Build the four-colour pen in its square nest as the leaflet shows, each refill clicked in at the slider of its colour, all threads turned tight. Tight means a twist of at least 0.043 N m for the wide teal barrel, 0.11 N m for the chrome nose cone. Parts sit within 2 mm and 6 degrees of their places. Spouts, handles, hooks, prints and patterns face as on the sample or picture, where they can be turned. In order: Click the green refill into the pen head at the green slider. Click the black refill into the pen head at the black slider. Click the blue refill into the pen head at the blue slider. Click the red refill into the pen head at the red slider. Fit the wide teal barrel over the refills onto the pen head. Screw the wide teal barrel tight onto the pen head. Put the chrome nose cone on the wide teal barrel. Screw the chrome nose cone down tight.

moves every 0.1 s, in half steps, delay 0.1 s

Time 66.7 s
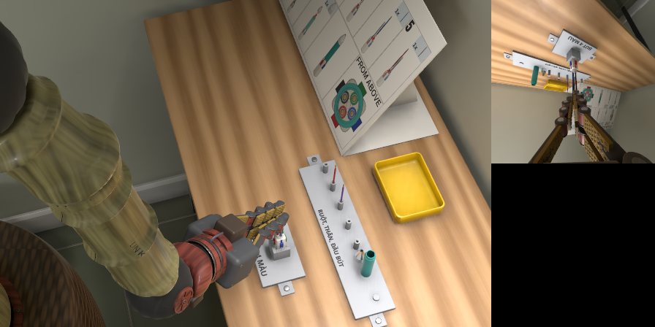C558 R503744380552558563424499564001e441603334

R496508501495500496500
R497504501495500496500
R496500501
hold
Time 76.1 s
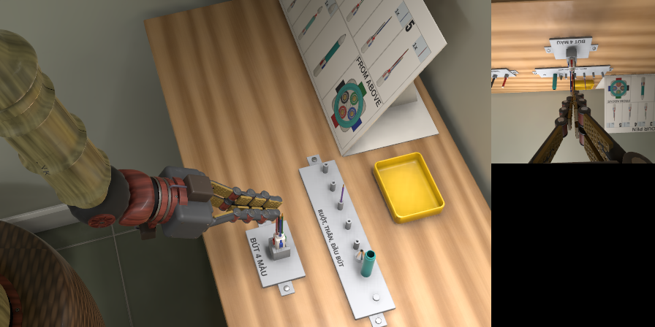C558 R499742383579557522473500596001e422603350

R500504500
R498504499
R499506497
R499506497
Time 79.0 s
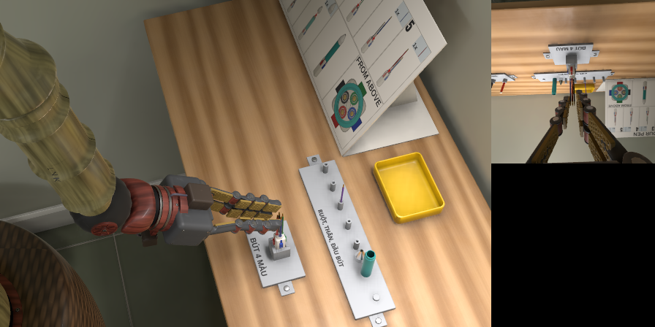C558 R499748383579557522473500596014e425608353

R499456497
R510446497499496504500
R521448495497492514500
R541462493493486525500
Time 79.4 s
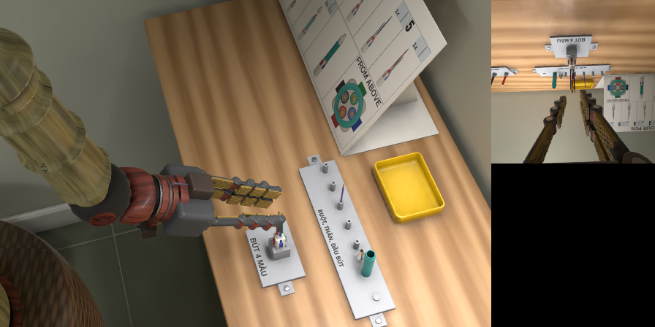C558 R500740383577559523471500596030e421601349

R557478489490482535500
R573500482484490543500
R578512477480500548500
R579524482479506552500
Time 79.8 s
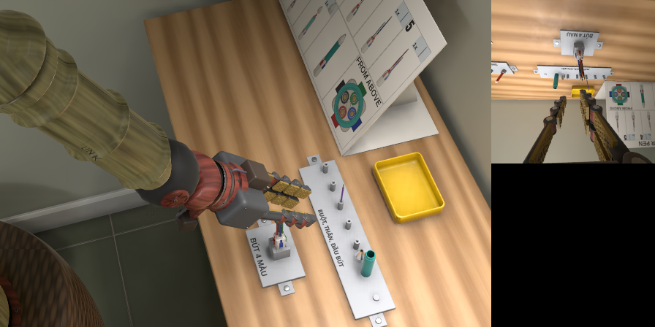C558 R513737381557579523463500593030e422594343

R575528480481508553500e609522527
R573530475482510551500e616538525
R568528476483508547500
R561530479484508543500
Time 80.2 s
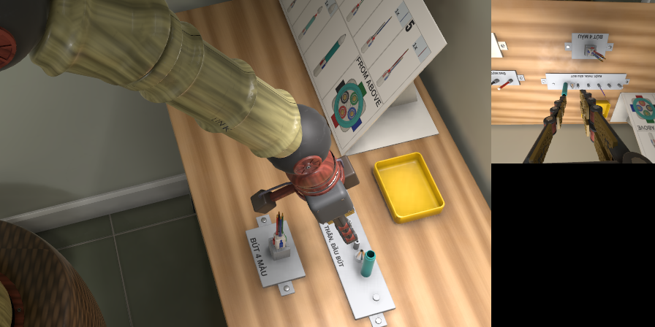C558 R530743377524597509468499595030e444598348

R550538484488506538500
R533540491493504525500
R517538495495502513500
R501526496
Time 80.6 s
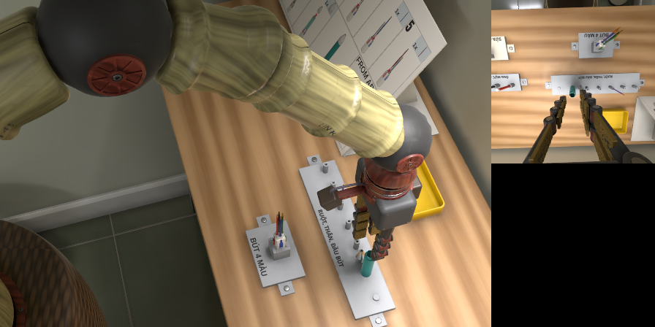C558 R540752375500600501472499596030e465610352

R496512499
R496502499
hold
hold
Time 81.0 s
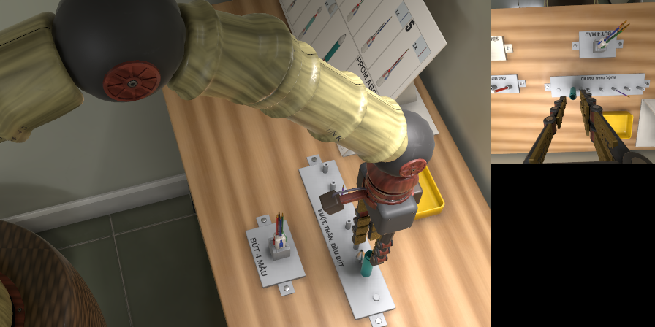C558 R540755375499600500472500596030e468613353

hold
hold
hold
hold
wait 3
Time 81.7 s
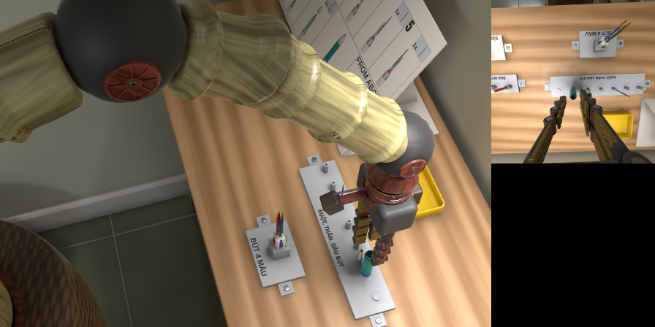C558 R540755375500600500472500596030e468613353

hold
R499500497
R497506497
R496520499
R498530499
R498536499
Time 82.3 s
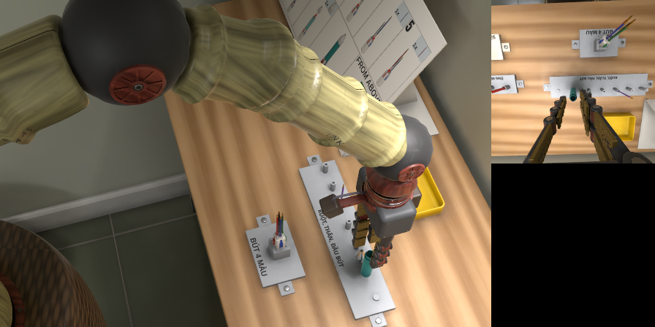C558 R540758375499600500472500596030e469614353

R499536497
R497524497
R497510497500500500470
R498502499
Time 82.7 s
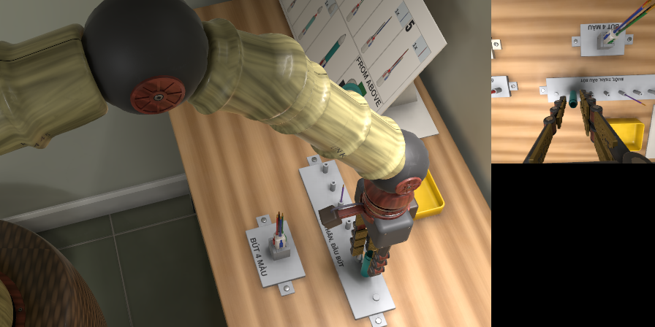C558 R540765375499600500472500596030e472619354

R498500499
hold
hold
hold
hold
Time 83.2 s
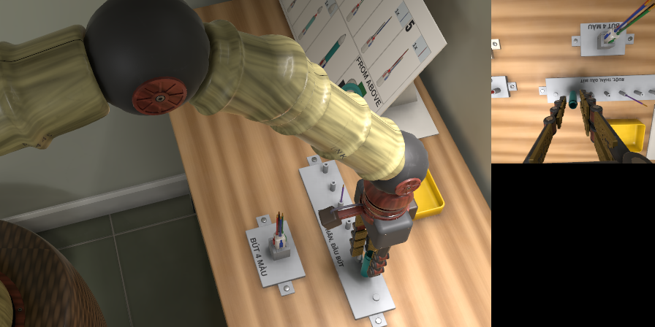C558 R540766375499600500472500596030e473620354

hold
hold
hold
R498492499
